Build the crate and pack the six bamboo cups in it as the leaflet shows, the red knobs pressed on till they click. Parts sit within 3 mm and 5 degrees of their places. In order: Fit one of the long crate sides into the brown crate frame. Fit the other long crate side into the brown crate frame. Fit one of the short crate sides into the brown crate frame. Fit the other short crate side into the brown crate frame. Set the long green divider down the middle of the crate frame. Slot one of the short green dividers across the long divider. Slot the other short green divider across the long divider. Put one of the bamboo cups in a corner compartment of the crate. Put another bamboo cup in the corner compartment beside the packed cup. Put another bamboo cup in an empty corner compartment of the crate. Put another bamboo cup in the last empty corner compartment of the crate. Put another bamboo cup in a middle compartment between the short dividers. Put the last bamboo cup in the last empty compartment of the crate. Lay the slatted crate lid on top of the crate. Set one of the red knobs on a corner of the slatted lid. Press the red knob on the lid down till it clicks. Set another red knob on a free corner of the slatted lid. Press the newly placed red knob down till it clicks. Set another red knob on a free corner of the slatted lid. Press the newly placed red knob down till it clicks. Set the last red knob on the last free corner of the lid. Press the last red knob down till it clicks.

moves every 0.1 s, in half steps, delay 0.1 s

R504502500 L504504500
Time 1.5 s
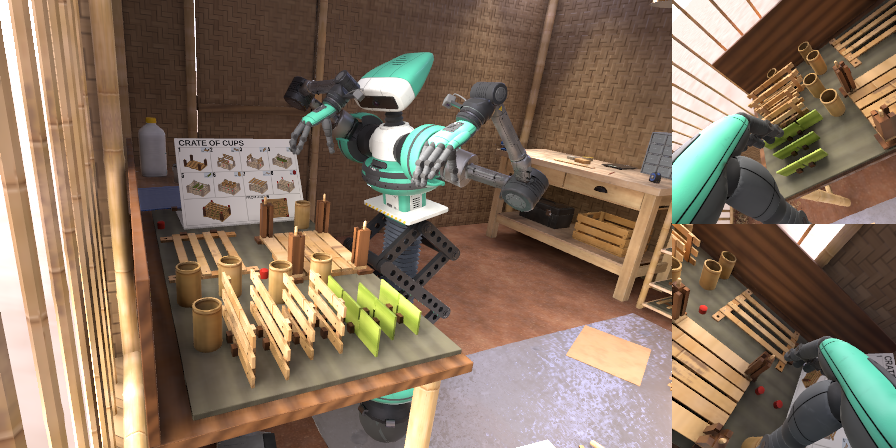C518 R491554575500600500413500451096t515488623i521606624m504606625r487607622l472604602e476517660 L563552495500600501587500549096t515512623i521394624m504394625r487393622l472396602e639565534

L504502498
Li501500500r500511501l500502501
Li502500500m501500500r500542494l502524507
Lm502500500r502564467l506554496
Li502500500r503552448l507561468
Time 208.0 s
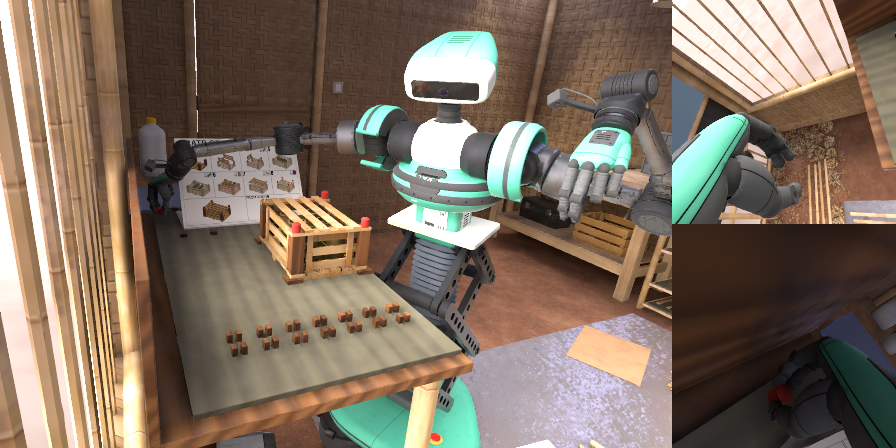C518 R374606574498600501417498555014t516534623i524562625m506562625r490541557l478540552e468551606 L602545418501600501565499576024t515473625i523433625m507434626r490460566l479461559e676552464

R572394492500448498500t500516494m500491496r499502499l500501499
R589408487500436500500l500501500
R601434486500428500500m499491496
R607454484500422498500
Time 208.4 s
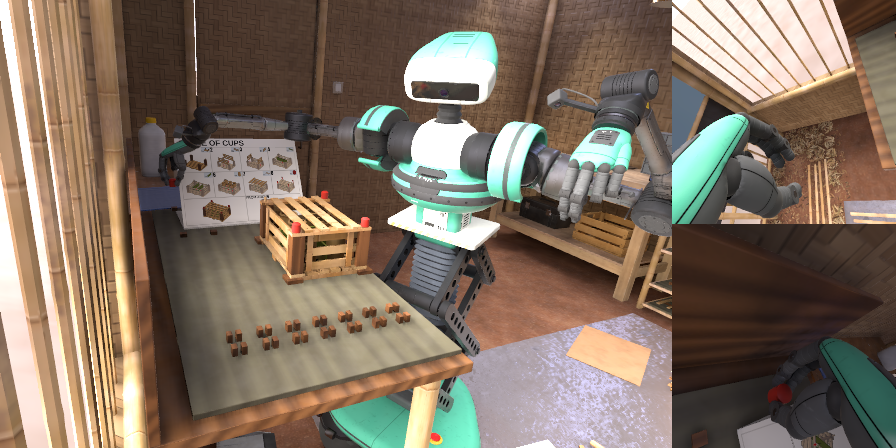C518 R388583572498600501403497525013t516534623i524562625m507562625r490543556l478542551e476543624 L602545418501600501565499576024t515473625i523433625m507434626r490460566l479461559e676552464

R609474482500420496500
R607484482498422496500
R607494482498422498500
R609502482498420498500
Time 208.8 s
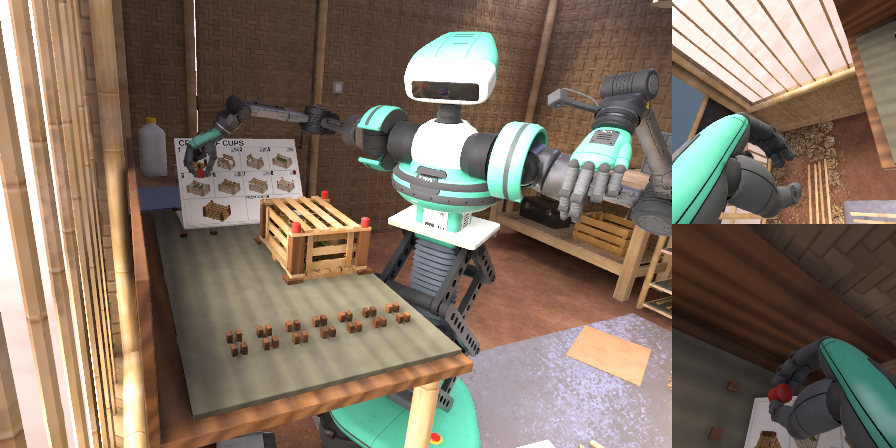C518 R410575569498600501405498470013t515534623i524562625m506562625r490543556l478542551e490539640 L602545418501600501565499576024t515473625i523433625m507434626r490460566l479461559e676552464

R609508482498420498500
R607512482498422498500e548512531
R607514482500422498500
R605514482500422498500
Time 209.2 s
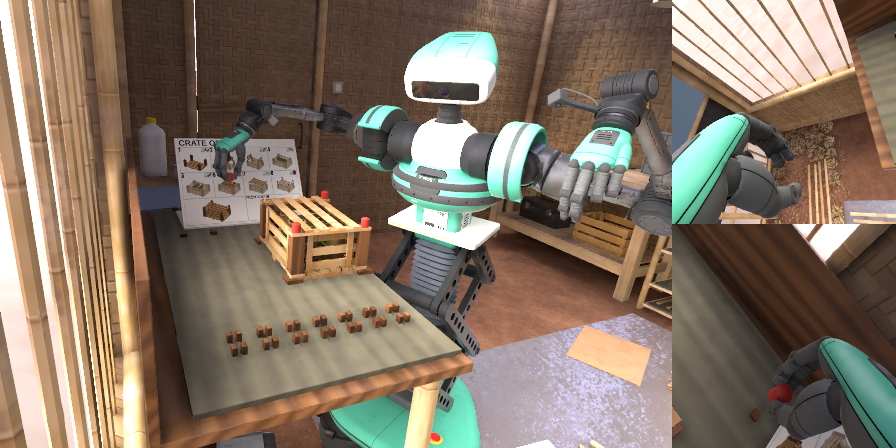C518 R433576565498600500435498424013t515534623i524562625m506562625r490543556l478542551e502538649 L602545418501600501565499576024t515473625i523433625m507434626r490460566l479461559e676552464

R599520485500426498500
R587522485498434498500
R558526491498456496500
R528528494500478496500
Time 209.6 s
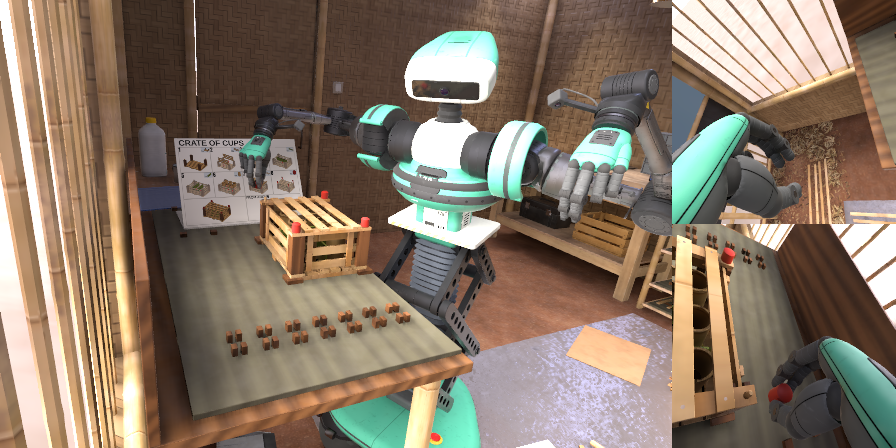C518 R454579562498600499481499402013t515534623i524562625m506562625r490543556l478542551e508541652 L602545418501600501565499576024t515473625i523433625m507434626r490460566l479461559e676552464

R508520498500492498500t500515495i498491497
hold
R500504500
hold
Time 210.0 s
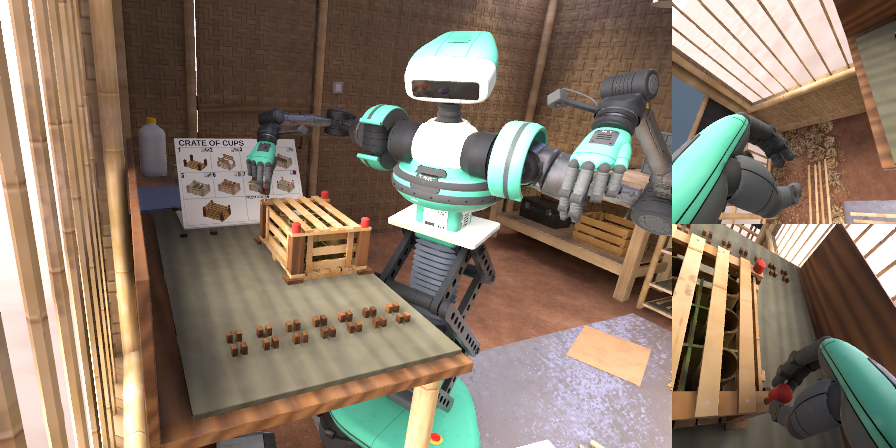C518 R457583561500600499491499400013t515534623i524561625m506561625r490543556l478542551e508541652 L602545418501600501565499576024t515473625i523433625m507434626r490460566l479461559e676552464

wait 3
R498504502
hold
R500502500
hold
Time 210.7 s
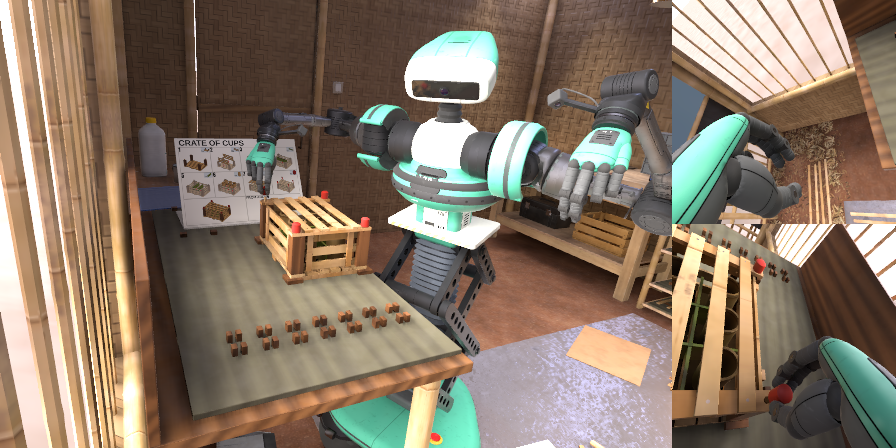C518 R457583561500600498491499400013t515534623i524561625m506561625r490543556l478542551e508541652 L602545418501600501565499576024t515473625i523433625m507434626r490460566l479461559e676552464

hold
R500504500
R500506500498500500500
R500508500496500500500
R500508502494500500500
R498510502
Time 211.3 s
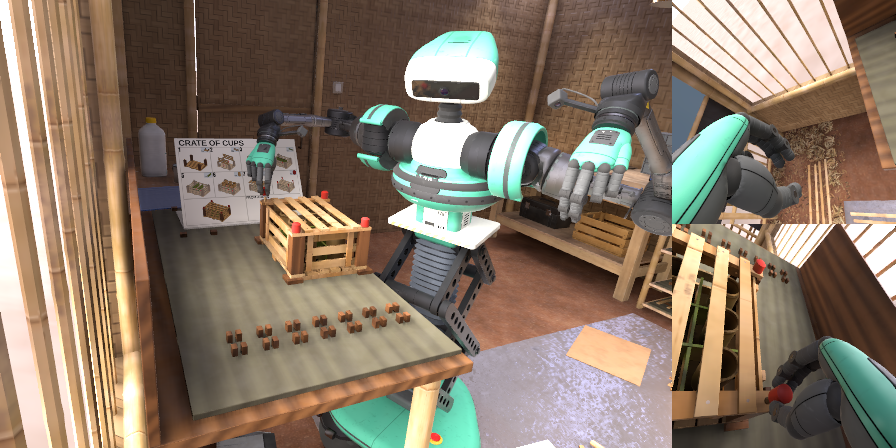C518 R457583561500600497491497400013t515534623i524561625m506561625r490543556l478542551e508541652 L602545418501600501565499576024t515473625i523433625m507434626r490460566l479461559e676552464

R500512500
R500514500
R500514500
R500514500
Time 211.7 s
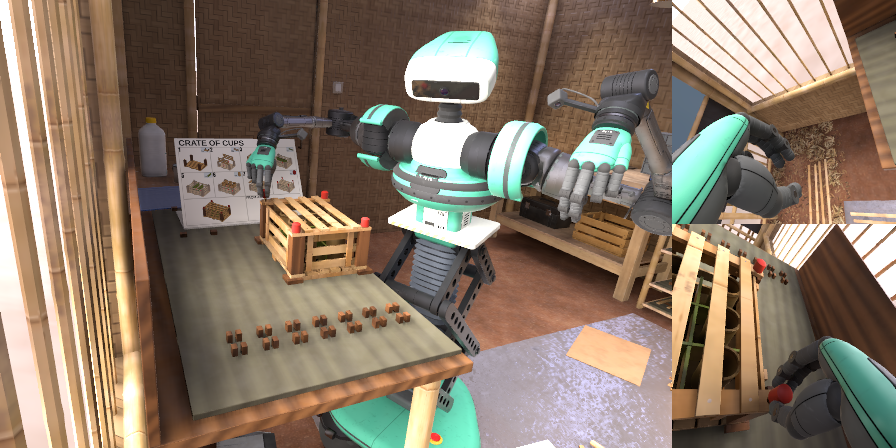C518 R457585561500600495491495400013t515534623i524561625m506561625r490543556l478542551e509541653 L602545418501600501565499576024t515473625i523433625m507434626r490460566l479461559e676552464

R500514500t501511497i499494498m500493497
R500512500t500509498m500494498
R500508500
Rt500510497i499495498
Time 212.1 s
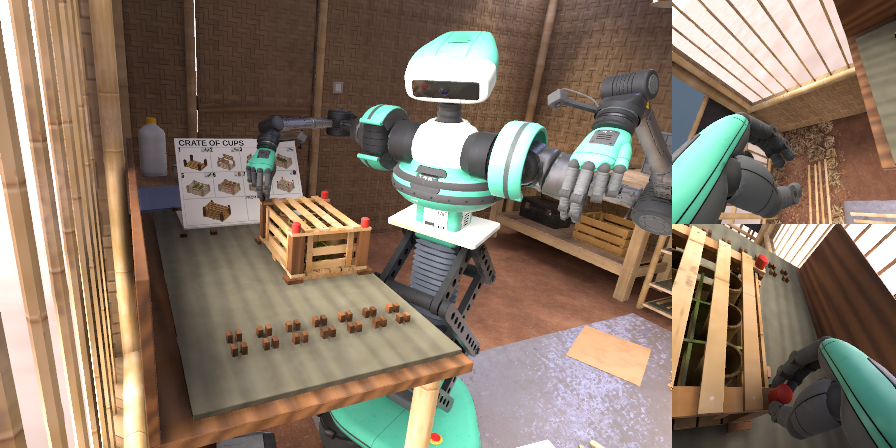C518 R457588561500600495491495400013t515533624i524561625m506561625r490543556l478542551e509541653 L602545418501600501565499576024t515473625i523433625m507434626r490460566l479461559e676552464

hold
hold
Rt500507498i499497499m500496499
Rt500502500i500499500m500499500
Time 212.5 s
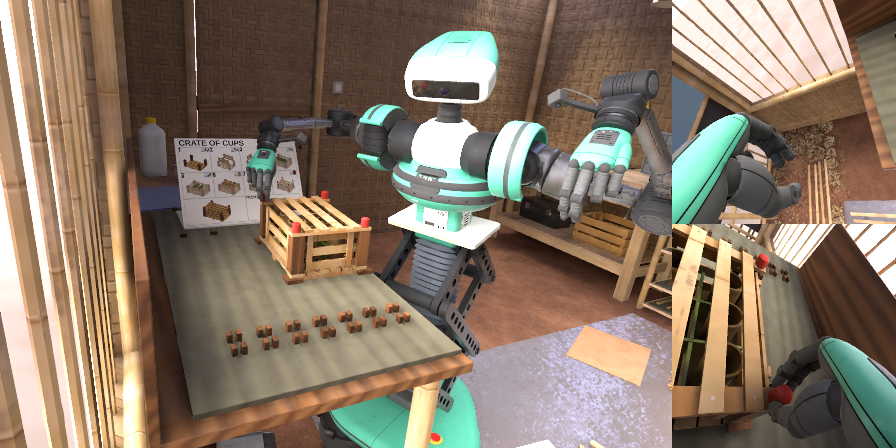C518 R457588561500600495491495400013t515533624i524561624m506561625r490543556l478542551e509541653 L602545418501600501565499576024t515473625i523433625m507434626r490460566l479461559e676552464

R500500500t500499500i500501500m500501500
Rt500498500i500501500m500501500
Rt500498500i500502500m500502500
R500500502t500498500i500502500m500503500
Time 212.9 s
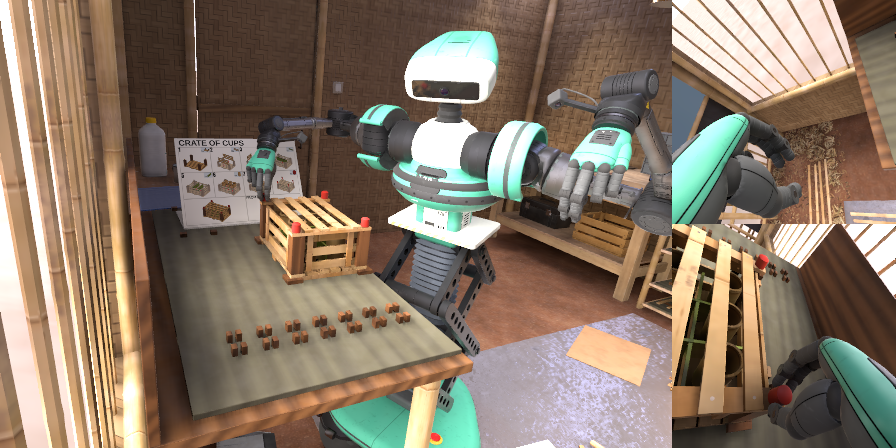C518 R457588561500600496491496400017t515531624i524563625m505563625r490543556l478542551e509541653 L602545418501600501565499576024t515473625i523433625m507434626r490460566l479461559e676552464

R500490502t500494500i500506500m500506500r500499502l500499501
R500478500i500506500r501497503l501498505
R498472492r500499505l500499503e490504495
R497472484502500498500i500501501m501501500r500499503l501498506e479506491
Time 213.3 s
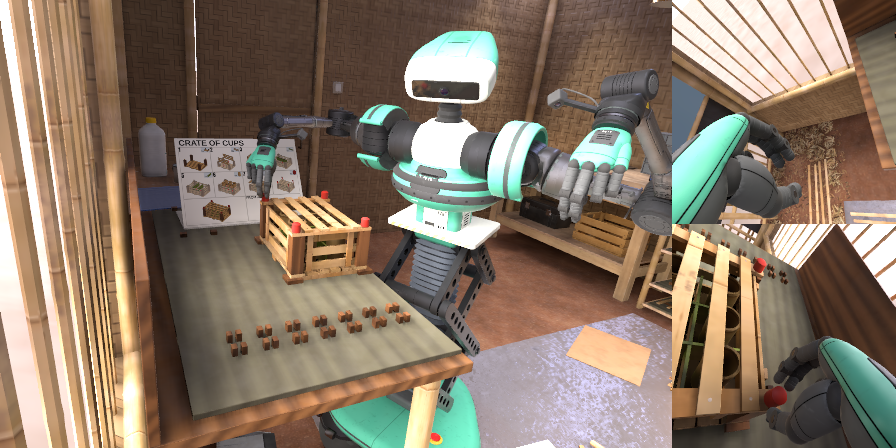C518 R457584561500600496491496400028t515526624i524569625m505568625r490541558l478540554e509541653 L602545418501600501565499576024t515473625i523433625m507434626r490460566l479461559e676552464

R494482472506500498500r500501505
R490494464508500500500r500499505
R492510470r500499505
R495518484502500502500r500500502l500500501
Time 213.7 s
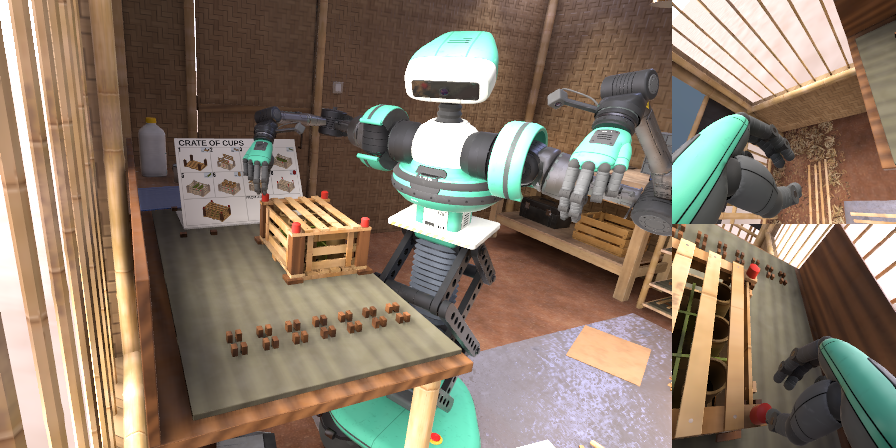C518 R456581556501600500491500400029t515525624i524569626m506569625r490541564l479539558e503541649 L602545418501600501565499576024t515473625i523433625m507434626r490460566l479461559e676552464

R500520494r500500501
R502520500502500500500
R500530502
R498536502
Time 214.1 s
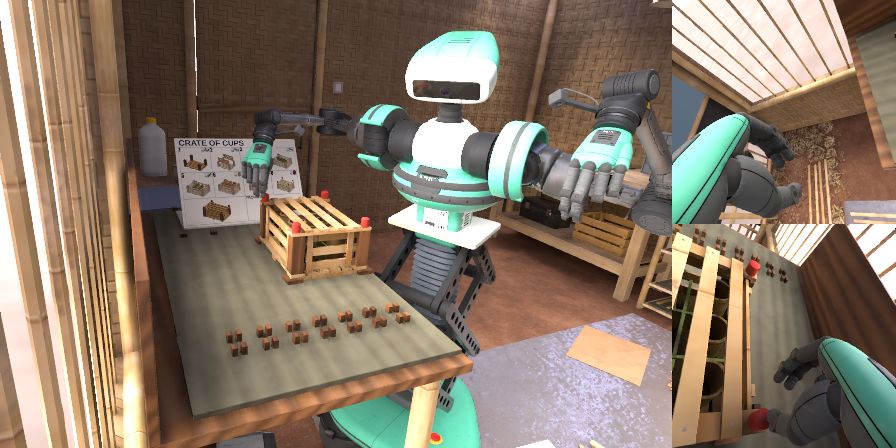C518 R456583554500600501491501400028t514526624i524569626m506569625r490540566l478539559e501541648 L602545419500600501565499576024t515473625i523433625m507434626r490460566l479461559e676552464

Rt501499501
R500534500
R498534500t502498502
Rt502498502
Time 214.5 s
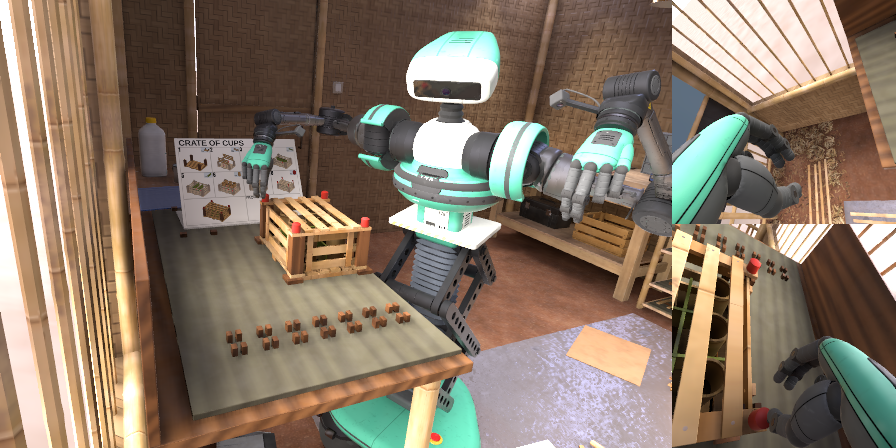C518 R456583555499600502491502400029t514525623i524569626m506569625r490540566l478539559e500540648 L603545419500600501565499576024t515473625i523433625m507434626r490460566l479461559e676552464

R498530502t502494502i500504500m500504500
R500516502t502487502i500510500m500510500
R498496502t503479501i500514500m500515500
R498478502t504476501i500511500
